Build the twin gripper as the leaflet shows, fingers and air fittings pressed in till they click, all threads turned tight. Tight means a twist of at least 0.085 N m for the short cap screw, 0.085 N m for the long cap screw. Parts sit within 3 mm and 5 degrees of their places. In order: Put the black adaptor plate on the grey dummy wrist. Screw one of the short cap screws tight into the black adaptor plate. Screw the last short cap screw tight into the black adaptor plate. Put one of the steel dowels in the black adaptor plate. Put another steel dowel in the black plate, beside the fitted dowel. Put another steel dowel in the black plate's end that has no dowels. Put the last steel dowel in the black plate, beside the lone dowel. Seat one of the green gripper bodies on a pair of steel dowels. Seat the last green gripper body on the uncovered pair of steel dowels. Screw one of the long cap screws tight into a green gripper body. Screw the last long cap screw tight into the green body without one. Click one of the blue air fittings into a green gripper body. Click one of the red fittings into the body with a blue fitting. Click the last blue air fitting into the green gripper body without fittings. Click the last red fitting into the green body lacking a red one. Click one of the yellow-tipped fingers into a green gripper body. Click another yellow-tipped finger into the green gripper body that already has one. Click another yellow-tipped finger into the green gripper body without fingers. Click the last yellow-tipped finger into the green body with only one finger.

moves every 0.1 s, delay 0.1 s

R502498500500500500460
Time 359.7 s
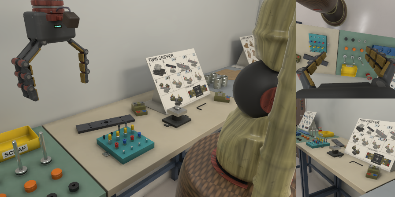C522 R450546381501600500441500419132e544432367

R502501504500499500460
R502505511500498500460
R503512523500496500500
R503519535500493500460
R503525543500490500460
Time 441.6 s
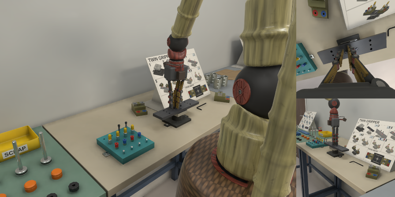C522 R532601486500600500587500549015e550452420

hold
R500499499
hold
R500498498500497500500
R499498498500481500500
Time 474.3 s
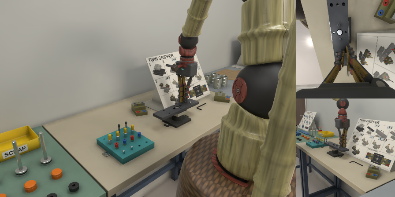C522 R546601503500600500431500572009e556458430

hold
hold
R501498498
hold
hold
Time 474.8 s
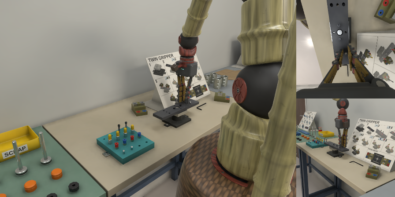C522 R546601503500600500431500572016e556457430

hold
R500490498
R498483497
R493478490
R488481480500501500500
R480489468500502500500
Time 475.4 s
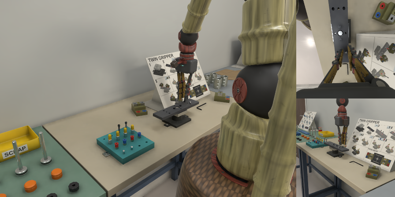C522 R544595501500600500431500572016e556453424

R473498460500503500500
R469503456500503500500
R469504455500504501500
R470504454499504501500
R470503455499505501500
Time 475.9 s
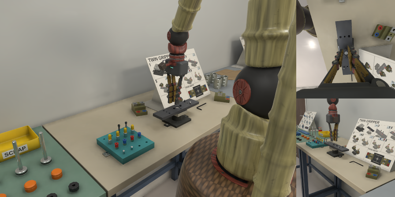C522 R528595477501600501436500577016e550447411

R469503455499505501500
R469503455499505501500
R469504454499505501500
R469504454499505501500
R469504454499505501500
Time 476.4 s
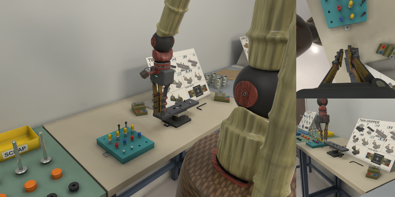C522 R511598454501600500444500583016e544445400

R469503455500505501500
R469503455499504501500
R469504455499504501500
R470506456499504501500
R472509459499503501500
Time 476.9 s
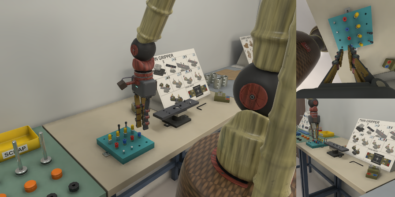C522 R495601430501600501450500587016e537444391

R479516470
R487523481
R494524491
R498519497499501501500
R501511500
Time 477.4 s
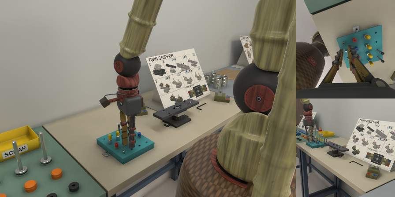C522 R488611421501600501451500587016e527450392

hold
hold
hold
hold
hold
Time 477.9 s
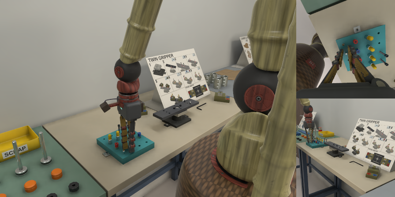C522 R488613421500600500452500588016e527450393

hold
R502499501
hold
R502499501
hold
hold
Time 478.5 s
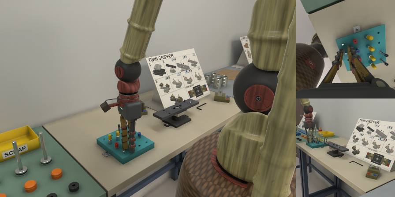C522 R488613421500600500452500588016e527451393

hold
R502499500500500501483
hold
R502498500
hold
hold
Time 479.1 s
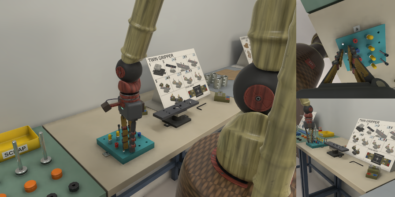C522 R488613421500600500452500588015e527450393

hold
hold
hold
hold
hold
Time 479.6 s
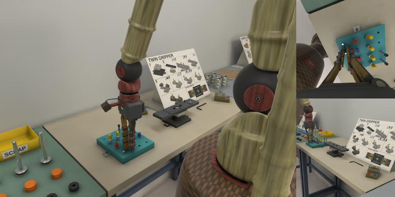C522 R488613421500600500452500588007e527450393

hold
hold
R502490500
R503481502
R510474511500499500500
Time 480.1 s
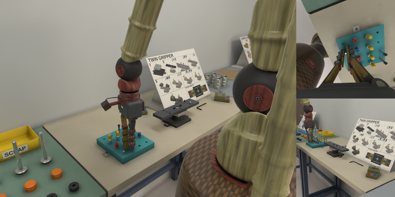C522 R489608422499600501452499588006e530448391

R518474523500497500500
R527479536499496500500
R532485544500494499500
R535489547501493499500
R535489547501492498500
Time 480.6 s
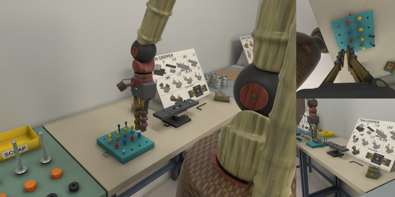C522 R502600440498600499445500583006e541444395

R536488546501492498500
R535488546501491499500
R535488545501492499500
R534488544501493499500
R529493537501495499500
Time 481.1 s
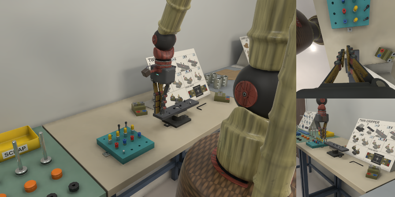C522 R520594463499600499433500574006e548444403

R522498528501497499500
R512507516
R505513507501499499500
R502511501
R501504499
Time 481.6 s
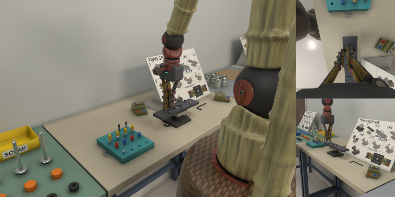C522 R526598472500600499431500572006e549448410

hold
hold
hold
hold
hold
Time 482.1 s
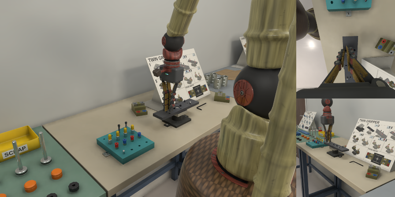C522 R526598472500600500431500572006e549448410

hold
R499498498
R499498497
hold
hold
hold
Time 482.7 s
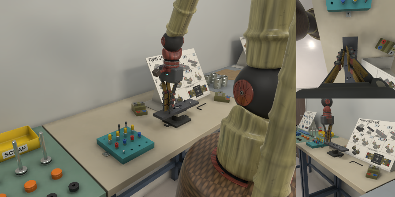C522 R526598472500600500431500572006e549447410

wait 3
R500499499
R500500499
R500502499501500500500
R500503499
R500503498
R500503498
R500504498
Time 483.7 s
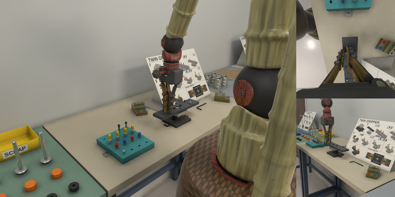C522 R525600472500600501431499572006e548448411

R500504498
R500502498
R500498498
hold
hold
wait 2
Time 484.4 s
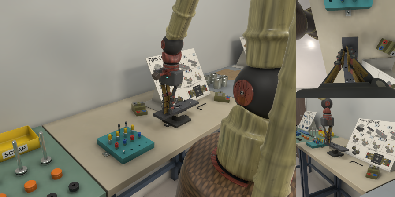C522 R525601472500600501431499572006e548449412

hold
R500498498500500500510
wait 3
R501498499
hold
hold
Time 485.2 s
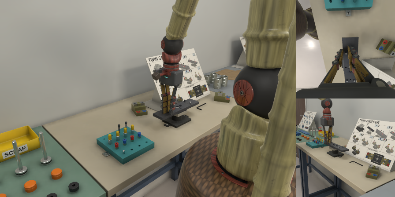C522 R526601472500600500431500572016e548449412

hold
R500490498
R498481496
R492476488500501500500
R486478479
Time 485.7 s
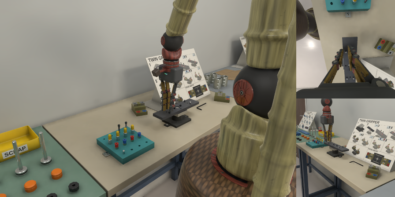C522 R524595470500600500431499573016e549446407

R476488468500503500500
R469500459499505500500
R466507455499506500500
R465508454500507501500
R466507453500507501500
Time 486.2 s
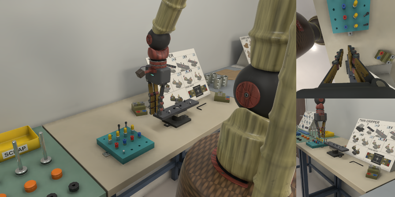C522 R508595450501600501438500578016e544443396

R466507453499507501500
R466507454499507501500
R466508454499507501500
R466509454499507502500
R468511456499506502500
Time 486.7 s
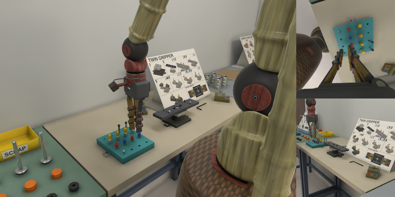C522 R490600426501600502448499586016e535444388

R475518465498504501500
R482525476
R491527488
R497522496
R501512500
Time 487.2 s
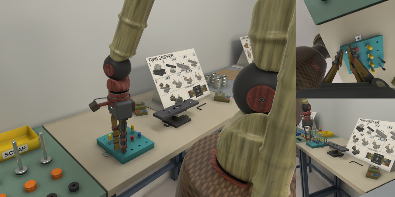C522 R481611415501600500451500587016e524450389

R503504500
hold
R501499500
hold
hold
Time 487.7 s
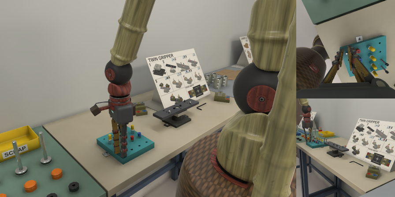C522 R482613415500600500451500587016e523451390

hold
hold
R502499501
hold
R502498501
hold
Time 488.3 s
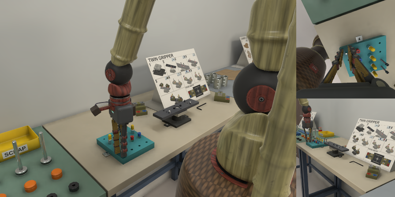C522 R482613415500600500451500587016e523451390

hold
hold
R501499500500501500483
hold
hold
hold
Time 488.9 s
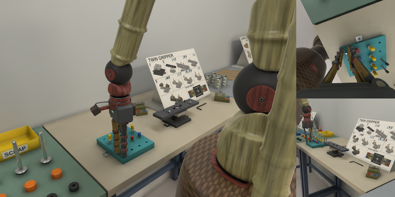C522 R482613415500600500452500588014e523451390

hold
hold
R501499500
hold
hold
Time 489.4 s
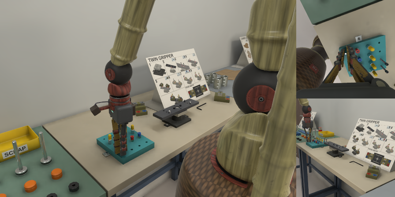C522 R482613415500600500452500588007e523451390

hold
hold
hold
R502490500
R503480502500499501500
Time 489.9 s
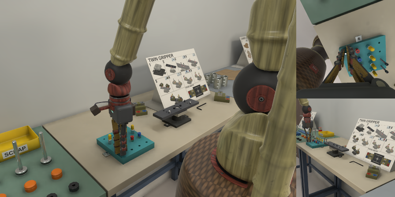C522 R482612415500600500452500588006e524450389

R509472511
R516471521500499500500
R521477535500497500500
R527486545500495499500
R530491550500494499500
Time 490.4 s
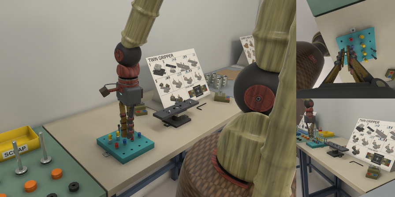C522 R490600428499600499448500585006e535445390

R531491550501494499500
R532490549502493499500
R532490549502493499500
R531491549501493499500
R530491549501493498500
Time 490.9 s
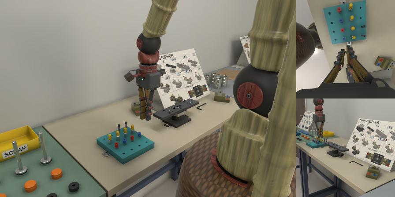C522 R505596454498600499438499578006e542445400

R530491549501494498500
R530492547501495499500
R526495539501496499500
R520500529501497499500
R511508517
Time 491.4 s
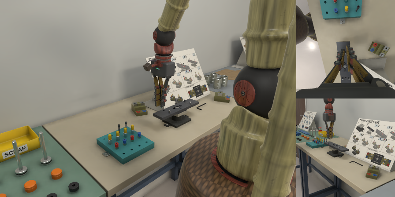C522 R520594477499600499431500572006e546447411

R504514507
R501511501
R500503500
hold
R501499498
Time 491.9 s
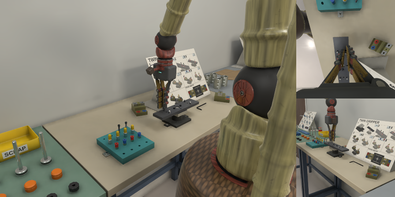C522 R520598478500600500431500572006e546450414

hold
hold
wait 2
R500498498
R499498497
hold
